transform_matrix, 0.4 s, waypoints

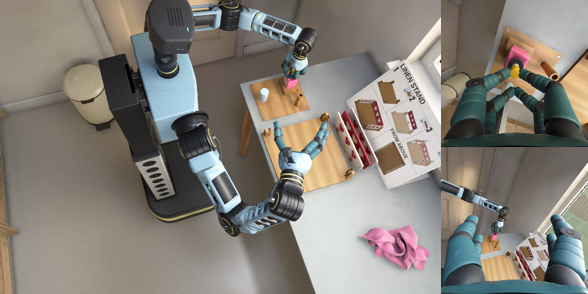R 347 -335 537, 54 84 -7, 78 -47 41, 112, tips 19 -66 131, 19 66 131, -19 66 131, -19 -66 131. L 554 57 142, -5 4 -100, 38 -92 -6, 8, tips 18 12 129, 19 -12 130, -19 -4 131, -19 5 130. Base. Camera -4 -662 1475, 12 34 -93, 95 -31 1
right matrix: -0.315 0.782 0.539 0.347 0.277 -0.467 0.840 -0.335 0.908 0.414 -0.070 0.537; gripper: 0.112; thumb: 0.019 -0.066 0.131; index: 0.019 0.066 0.131; middle: -0.019 0.066 0.131; ring: -0.019 -0.066 0.131
left matrix: 0.922 0.383 -0.053 0.554 0.386 -0.922 0.042 0.057 -0.033 -0.059 -0.998 0.142; gripper: 0.008; thumb: 0.018 0.012 0.129; index: 0.019 -0.012 0.130; middle: -0.019 -0.004 0.131; ring: -0.019 0.005 0.130
base: 0.000 0.000 0.000

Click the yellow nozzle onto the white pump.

right matrix: -0.315 0.781 0.539 0.347 0.279 -0.466 0.840 -0.335 0.907 0.415 -0.071 0.537
left matrix: 0.922 0.383 -0.054 0.553 0.385 -0.922 0.042 0.057 -0.034 -0.059 -0.998 0.143; gripper: 0.009; thumb: 0.018 0.015 0.130; index: 0.019 -0.014 0.130; middle: -0.019 -0.007 0.131; ring: -0.019 0.007 0.131
